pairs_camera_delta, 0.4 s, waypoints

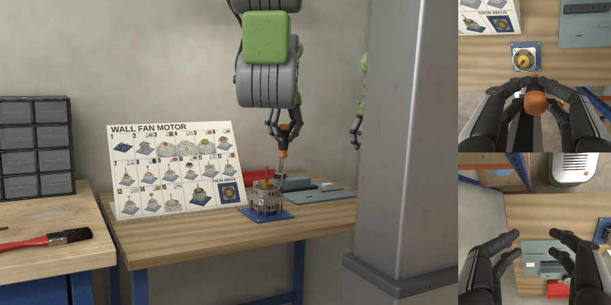R 446 -22 1299, -1 98 19, -91 7 -41, 48, tips 19 -32 146, 18 32 147, -18 32 147, -18 -32 147. L 160 -47 1205, -1 98 18, 94 -5 35, 8, tips 19 13 146, 18 -11 146, -18 -11 146, -18 12 146. Base. Camera 423, 1 -98 -19

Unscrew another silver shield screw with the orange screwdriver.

R: position x=+0 y=+0 z=+0 grip=+1 index index_x=+0 index_y=+0 index_z=+1 middle middle_x=+0 middle_y=-1 middle_z=+0 ring ring_x=+0 ring_y=+0 ring_z=+0 | L: position x=+1 y=+0 z=+0 rotation rx=-0.2 ry=+10.7 rz=+2.1 grip=-8 thumb thumb_x=-1 thumb_y=-9 thumb_z=-4 index index_x=+2 index_y=+18 index_z=-9 middle middle_x=+2 middle_y=+17 middle_z=-8 ring ring_x=+2 ring_y=-21 ring_z=-9 | base forward=+0 left=+0 turn_left=+0.0
